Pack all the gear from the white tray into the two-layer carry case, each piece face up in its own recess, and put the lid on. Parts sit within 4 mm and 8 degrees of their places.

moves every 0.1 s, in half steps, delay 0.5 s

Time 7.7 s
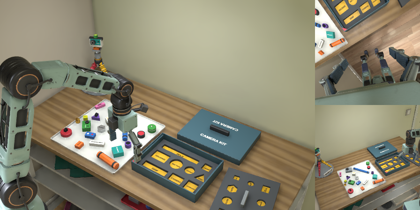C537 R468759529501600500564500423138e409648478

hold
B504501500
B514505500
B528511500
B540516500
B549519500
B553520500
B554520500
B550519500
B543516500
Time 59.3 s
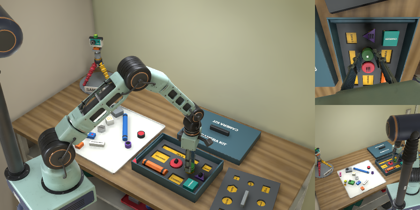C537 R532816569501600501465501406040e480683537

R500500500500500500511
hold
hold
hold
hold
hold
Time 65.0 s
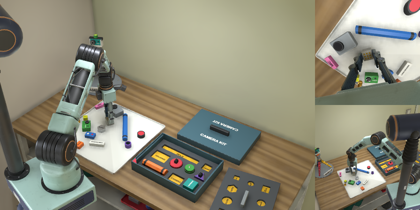C537 R436817652500600501542501409035e436694583

R515424488
R533420476500496500500
R556440460499492502500
R576462448499490502500e546466454
R584482441499488502500e550474454
R584490441498488499500e545478458
R584496441498488499500e543482461
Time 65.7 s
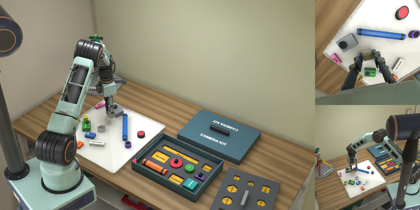C537 R440803650501600502544502410035e437684576

R586500440500488500500
R586500440500490500500
R586498440498490499500
R584500441498490499500
R584500441498488499500
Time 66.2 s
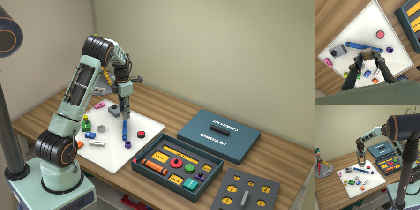C537 R462797634500600502553501415035e449676564

R586500437500488500500
R585500439500490500500
R585500442498490499500
R586498440498488499500
R585500439500488500500
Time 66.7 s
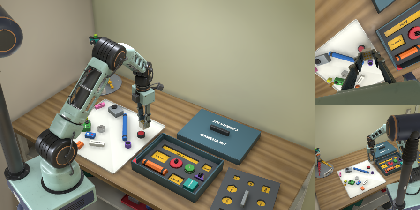C537 R486797618500600501562501422035e460674553

R586500440501488498500
R586500440501488498500
R585500439498490499500e540520459
R585500439498490499500e541524460
R585500442500488500500e536524464
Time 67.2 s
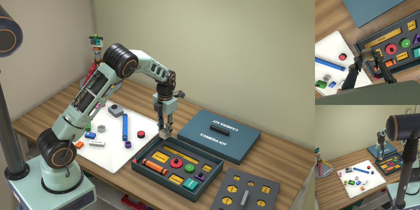C537 R510797601500600501570501429035e470675542

R585502442500488500500
R582508442501490498500
R572520450501494498500
R556530460499496497500
R531534480
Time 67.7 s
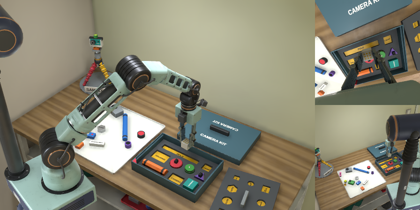C537 R534797584500600501578501437035e481681531

R510530492
R501518498500500500500
hold
hold
hold
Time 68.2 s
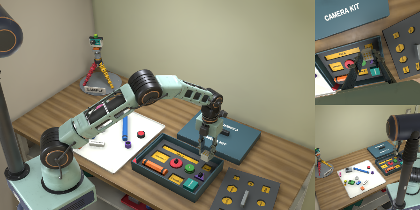C537 R551803573501600502581500442035e489690526

hold
R502516501
R501530503
R501536503
R500530500
R500524500
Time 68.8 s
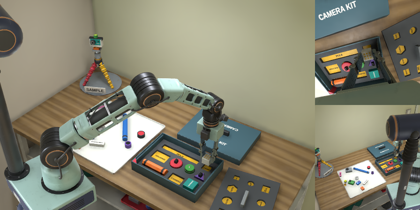C537 R551806572501600502581500442035e490692526

R500520500
R500514500
R500508500
hold
hold
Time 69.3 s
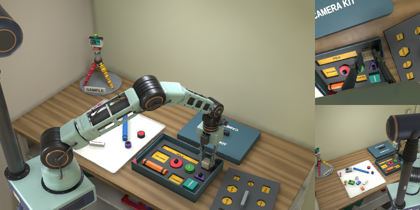C537 R551813573501600501581500442035e492697528

hold
R500500500500498500500
R500500500500498500510
hold
hold
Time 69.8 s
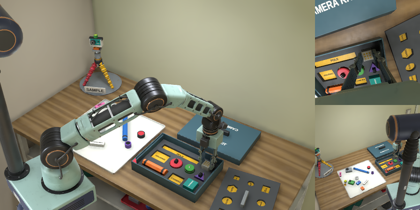C537 R551816573501600502581500442035e493698528

hold
hold
hold
R500474500
R495446504
R469436520500494500500
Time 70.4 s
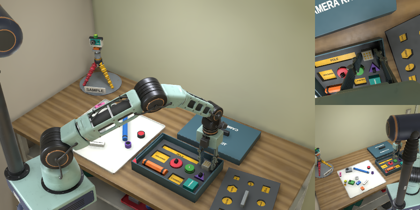C537 R551816573501600502582500442045e493698528

R440448542500488500495
R422466558500484500500
R413482564500482500500
R412492566499482502500e470476526
R412496566499482502500e475482526
R411500563499480502500
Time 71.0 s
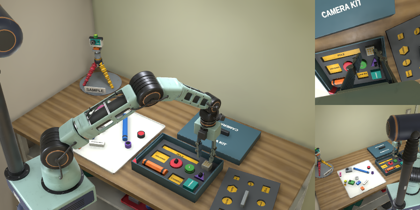C537 R545805577501600502584500446043e487688529

R410498565500480500500
R410500565500480500500
R413498564500480500500
R410498565501482503500
R410500565501482503500
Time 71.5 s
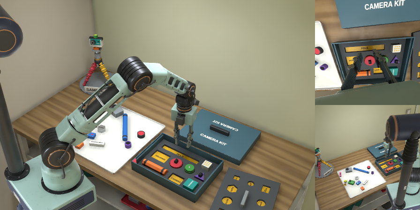C537 R520802595501600501592500462040e479681537

R410500565500480500500
R410500565500480500500
R410498565500482500500
R413500564500482500500
R412500566500480500500e475518541
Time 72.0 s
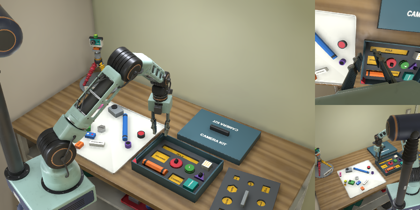C537 R495802613500600502598500480040e470679548

R410504565500480500500e475522541
R423514557502486501500e473524544
R435522546502492501500e476526542
R463532526500496500500e487524530
R485532512
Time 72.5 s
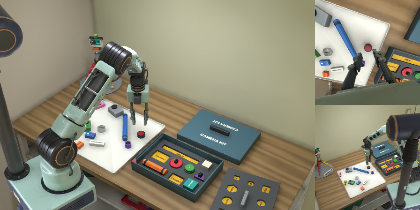C537 R470801631501600501600499498040e461681560

R498520503
R501506498502500501500
R501500498
hold
hold
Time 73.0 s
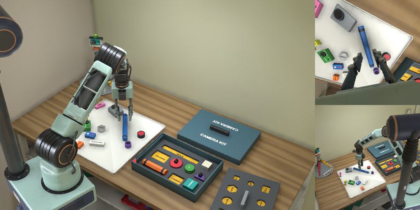C537 R456808641501600501600499506040e456688570

R502518501
R502534501
R502538501
R500532500
R498524499
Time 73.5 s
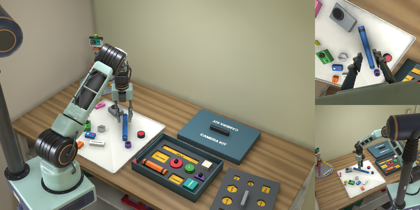C537 R456809641500600501600500506040e456688569

R498516499
R500508500
hold
hold
R500500500500500500473
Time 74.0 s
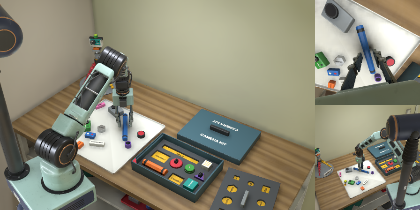C537 R456817642500600501600500506040e457693572

hold
hold
hold
hold
hold
hold
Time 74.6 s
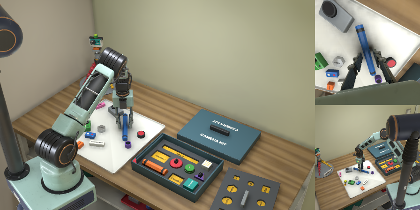C537 R456818642500600501600500506037e457694573

hold
R500474500
R503446499
R515426488500492500500
R533422476499482502500
R556438460499476502500
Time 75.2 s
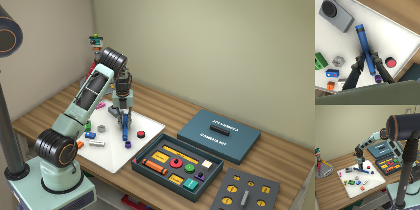C537 R456818642500600501600500506023e457694573

R573462448499470502500
R584482441500468500500
R586492437500468500500
R586496437498466499500
R586500440498466499500e545504448
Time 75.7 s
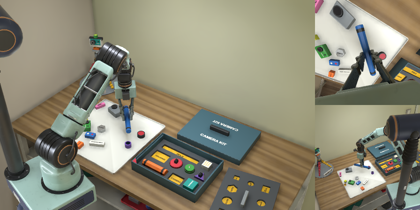C537 R464801636500600501598500518023e460683563

R585502439498466499500e546508446
R586502437500468500500
R586500437500468500500
R585500439500468500500
R585502439499466497500
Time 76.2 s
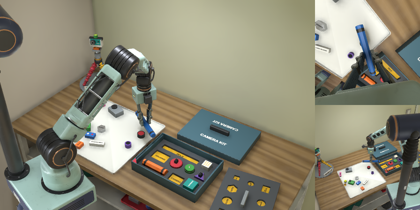C537 R487798620500600501588499548023e472680548

R584508441499468497500
R572520447501476498500
R556530460500484500500
R532534478498492499500
R510532492
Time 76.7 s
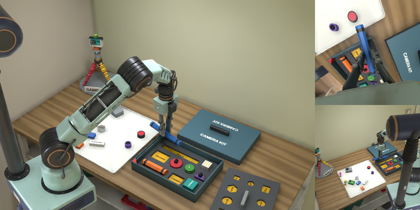C537 R511799603501600501569499573023e482683533

R500518500
hold
hold
R500500500
hold
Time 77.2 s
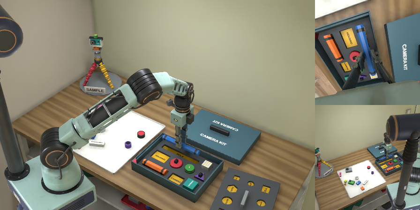C537 R524806594501600501558499581023e488689528

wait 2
R497516501502498501500
R496532499
R498536499
R499530502
R500526500
R501522498
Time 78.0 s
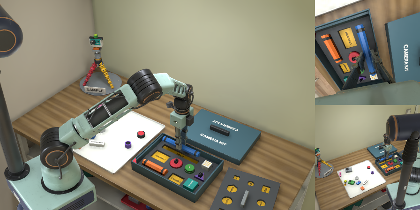C537 R523807594501600501558498581023e489690528

R500514500
R500510500
R500504500
hold
hold
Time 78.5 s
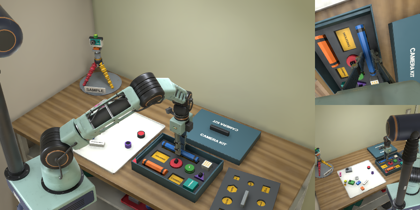C537 R523816594501600502558498582023e491695530

R500500500500500500510
R500500500500500500506
hold
hold
hold
hold
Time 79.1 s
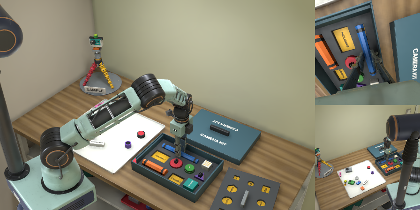C537 R523818594501600502558498582023e491695530

R500474500
R497446505
R478434522500502500500e481466497
R457440543500504500538e477468513
R439458562499506502500e472476534
R428478572499508502500e472488549
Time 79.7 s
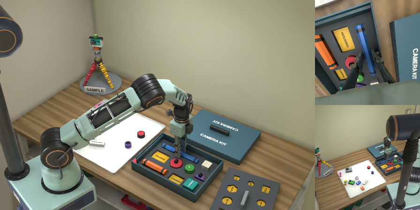C537 R523817594501600501558498582029e490694530

R424492577500508500500e473498554
R423496576500508500500e474502557
R421498577500508500500
R424500577500508500500
R424500577500508500500
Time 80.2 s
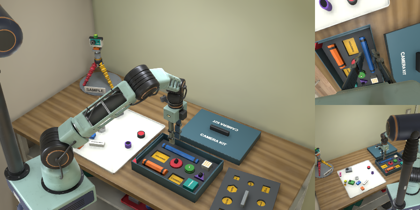C537 R512803604501600502561498579041e483687536

R423500576500508500500
R423498576502508501500
R424498577502508501500
R424498577500508500500
R424500577500508500500
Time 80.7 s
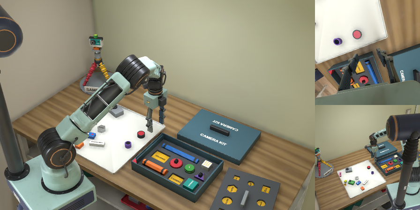C537 R491802625501600501567499574067e475688552

R424500577502508501500e459534554
R424500577502508501500e455538552
R423500576501508498500e448544556
R424504574501506498500e443548553
R431514567503504499500
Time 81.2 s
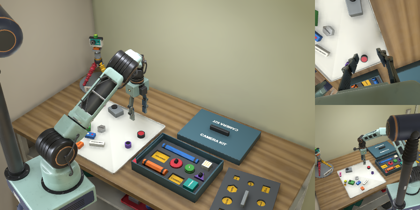C537 R469801647500600501573499569067e463695569

R446524555502504501500
R469530532
R488532514
R501520503
hold
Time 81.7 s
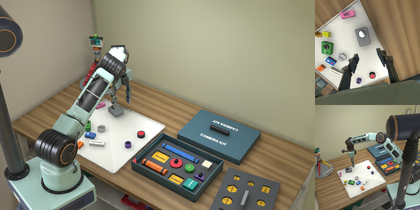C537 R448802667500600501577500563067e449708584

hold
hold
hold
R500516500
R498532499
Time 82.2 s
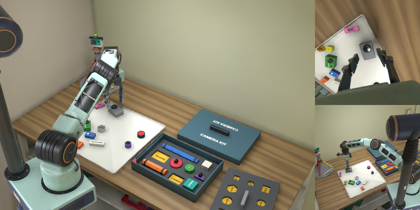C537 R442809673499600501578500562067e444715588

R498538499
R500532500
R500522500
R500516500
hold
